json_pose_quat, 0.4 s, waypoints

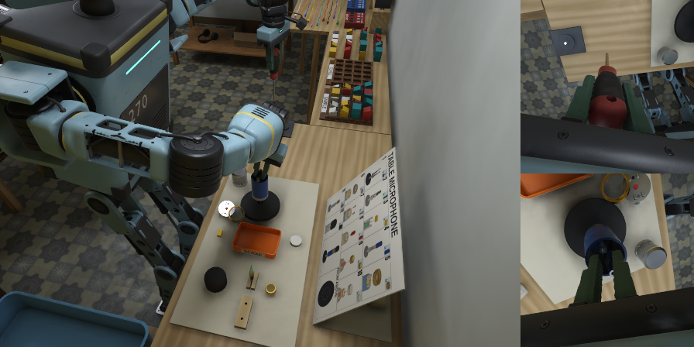R 395 11 164, -18 1 -98, -98 10 18, 14. L 371 301 364, 1 0 -100, -34 -94 -1, 31. Base. Camera 582 -687 889, -18 68 -71, 97 24 -2
{"right": {"position": [0.395, 0.011, 0.164], "rotation": [0.065, 0.666, -0.740, -0.063], "gripper": 0.014}, "left": {"position": [0.371, 0.301, 0.364], "rotation": [0.003, -0.985, 0.175, -0.006], "gripper": 0.031}, "base": [0.000, 0.000, 0.000]}

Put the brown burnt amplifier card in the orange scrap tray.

{"right": {"position": [0.391, 0.011, 0.144]}, "left": {"position": [0.370, 0.301, 0.364], "gripper": 0.000}}
